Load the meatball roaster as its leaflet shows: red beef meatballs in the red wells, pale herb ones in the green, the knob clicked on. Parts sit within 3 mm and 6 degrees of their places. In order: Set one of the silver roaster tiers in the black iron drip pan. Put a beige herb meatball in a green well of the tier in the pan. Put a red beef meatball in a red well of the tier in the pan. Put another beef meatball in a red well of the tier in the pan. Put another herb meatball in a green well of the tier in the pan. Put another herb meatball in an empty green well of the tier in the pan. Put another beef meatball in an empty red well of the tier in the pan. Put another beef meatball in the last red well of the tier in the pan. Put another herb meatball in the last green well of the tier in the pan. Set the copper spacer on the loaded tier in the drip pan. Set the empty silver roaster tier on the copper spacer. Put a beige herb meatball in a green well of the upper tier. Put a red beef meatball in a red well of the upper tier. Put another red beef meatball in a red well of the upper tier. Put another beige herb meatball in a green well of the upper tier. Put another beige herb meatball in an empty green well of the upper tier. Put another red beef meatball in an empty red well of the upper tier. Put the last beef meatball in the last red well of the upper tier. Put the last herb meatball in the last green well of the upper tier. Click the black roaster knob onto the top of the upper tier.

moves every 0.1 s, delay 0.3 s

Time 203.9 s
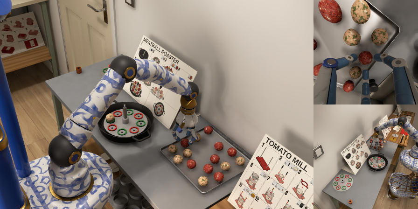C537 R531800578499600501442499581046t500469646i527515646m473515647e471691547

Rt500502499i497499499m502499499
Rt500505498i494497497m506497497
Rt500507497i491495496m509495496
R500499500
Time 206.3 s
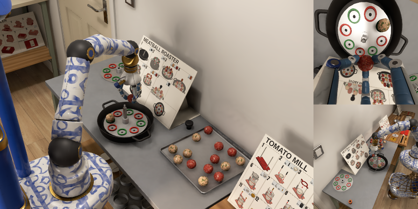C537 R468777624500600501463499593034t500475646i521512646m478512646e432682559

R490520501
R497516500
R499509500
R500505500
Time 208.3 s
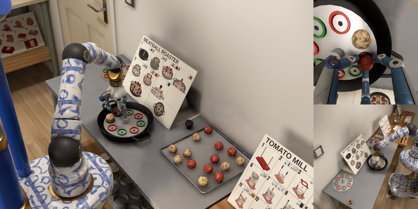C537 R453800627499600500467499594035t500474646i522513646m478512646e427689566

Rt500497500i502501500m498501500
Ri502501500m497502500
Ri502501500
R500494500i502501500
R500482499e495493495
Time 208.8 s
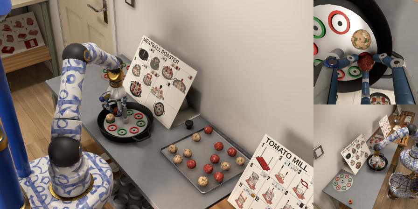C537 R453800627499600501467499594041t500471646i524514646m475514646e427690566

R502467499
R503454498
R510449494
R519449490
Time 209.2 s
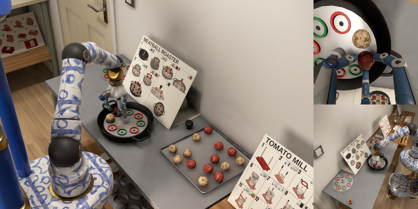C537 R453797627499600501467499594045t500470646i526515646m473515646e426688565

R531458485
R541471480
R548486477499499500500
R551499476e519500497
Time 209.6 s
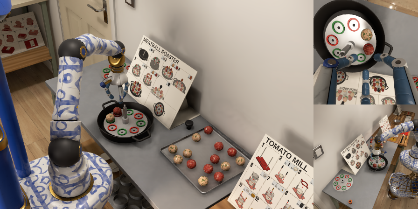C537 R457777625499600501467499594046t500470646i527515646m473515646e427680557

R551508476e521504500
R551513475e523506500
R551514475500499500500e525508500
R550514476
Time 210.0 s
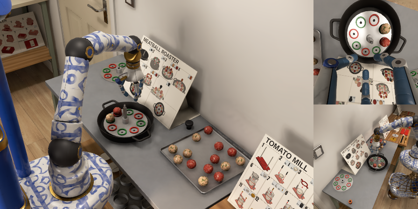C537 R476769616499600501466499594046t500470646i527515646m473515646e435677553

R550514476
R550514475
R551514475
R551514476501499499500
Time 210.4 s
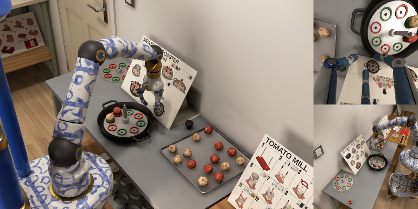C537 R498775606499600500465499594046t500470646i527515646m473515646e446680553

R550514476
R550513475
R551514475
R551514476e534529495
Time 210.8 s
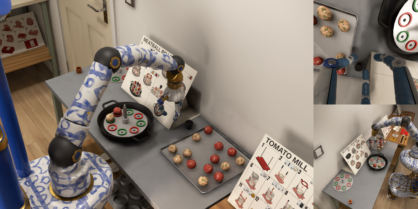C537 R520781596499600500465499593046t500470646i527515646m473515646e459687552

R550514476e534532493
R550514475500499499500e536536489
R548513476
R544512479
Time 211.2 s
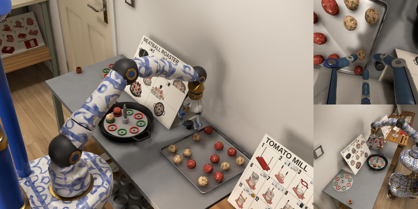C537 R541787586499600500464499593046t500470646i527515646m473515646e474697550

R534509484
R521506490
R510503495
R504501499
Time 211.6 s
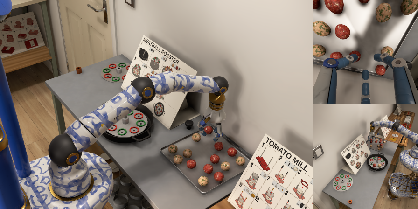C537 R561792576499600500463500593046t500470646i527515646m473515646e489714544

R502500499501500500500
hold
hold
hold
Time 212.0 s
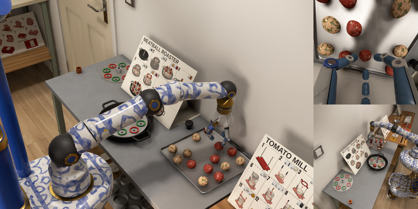C537 R567794574499600500463500593046t500470646i527515646m473515646e494722541

R500508500
R500517500
R500521500
R500520500t500502500i498499500m502499500
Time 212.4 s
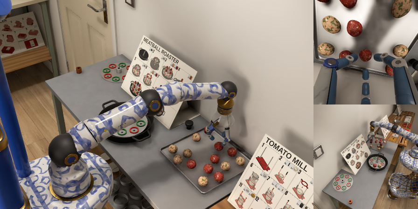C537 R567794574499600501463499593046t500470646i527515646m473515646e494722541

R500515500t500504500i496498500m504498500
R500510500t500504500
R500504500t500504500i496498500m504498500
Rt500504500i496498500m504498500
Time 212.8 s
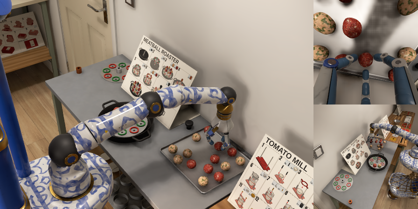C537 R567802574499600501463499593045t500470646i527515646m473515646e494725541

Rt500499500i499500500m504498500
R500500500t500503499i496498498m504498498
Rt500507497i491495496m508495496
hold
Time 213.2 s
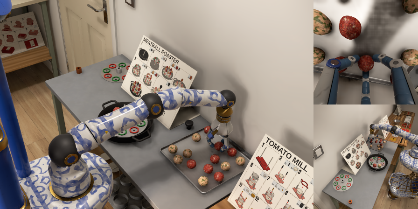C537 R567805573499600501463499593036t500474647i523513647m477513647e495727541

R500500499
Ri492496497
hold
R500500500
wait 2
R496489501
R490479502
R474474507
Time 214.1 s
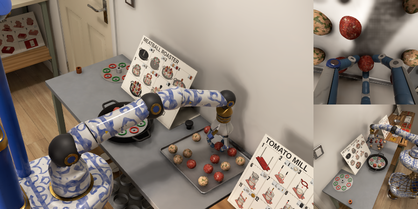C537 R567805573499600501463499593034t500475646i522513646m478512646e495726541

R458476511
R447480513499499500500t500507497i491494496m509495496e460445516
R444484513t500508497i489493495m511494495e458453514
R444487514e460461510
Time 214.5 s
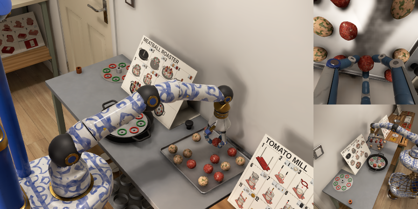C537 R563798574499600501463499593034t500475646i522513646m478512646e490715543

R444488514e462466506
R443489515e463470503
R443489515499499501500e463473501
R443489515e464475499
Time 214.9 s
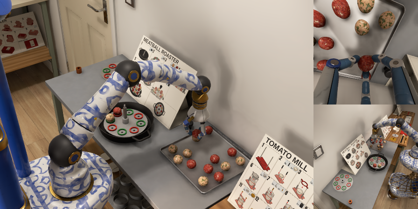C537 R540791580500600501463499593034t500475646i522512646m479512646e473694548

R444489514e465477498
R444489514e466480496
R444490514500499501500e467482494
R444490514
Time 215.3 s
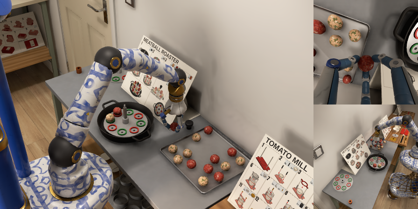C537 R516787585500600501462499592034t500475646i522512646m479512646e457682548

R444489514
R444489514
R444489514
R445490513499499501500
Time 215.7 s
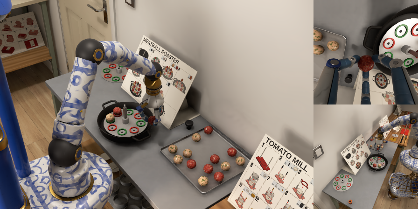C537 R493782591500600501461499592034t500475646i522512646m479512646e442673545

R445492513
R449497513
R455503512
R469514508
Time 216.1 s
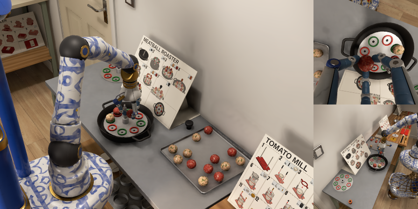C537 R469778596500600501461499592034t500475646i522512646m479512646e431668541

R483522504e492507512
R494521502
R498516500
R500510500
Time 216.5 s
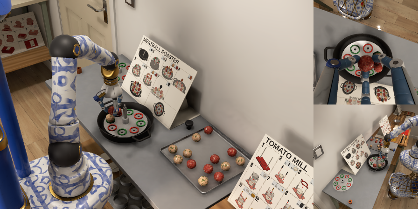C537 R450779601499600500461499592034t500475646i522512646m479512646e425668541

R500506500
R500503500
hold
R501501500
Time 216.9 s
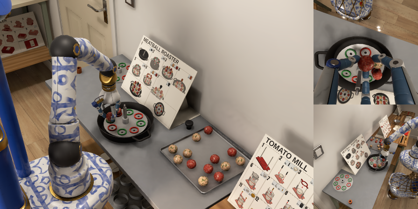C537 R449787601499600500461499592034t500475646i522512646m479512646e424670545

hold
hold
hold
hold
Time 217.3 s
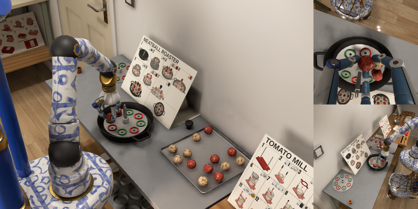C537 R449788601499600500461499592034t500475646i522512646m479512646e424671545

R500511500
R500522501
R501526501
R501522501t500506498i491496497m508495497
R500515500t500502499i497499499m503498499
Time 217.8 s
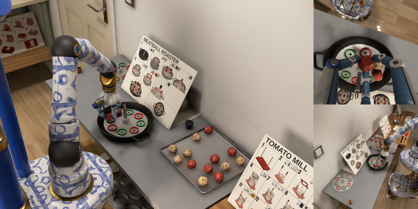C537 R449790601499600501461499592034t500475646i522512646m479512646e424672547

R500508500t500499500i501500500m499500500
R500503500t500499500i501500500m499501500
Rt500498500i502501500m499501500
Rt500498500i502501500m498501500
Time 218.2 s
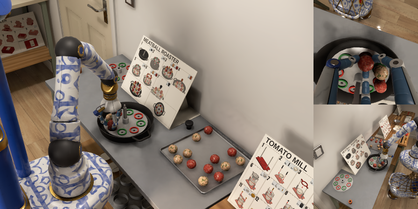C537 R449799602499600500460499592034t500475646i522512646m478512646e426676552

Rt500498500i502501500m498501500
R500498499t500498500m498501500
R500487499t500498500i501501500m498501500
R501474499i501501500m498501500
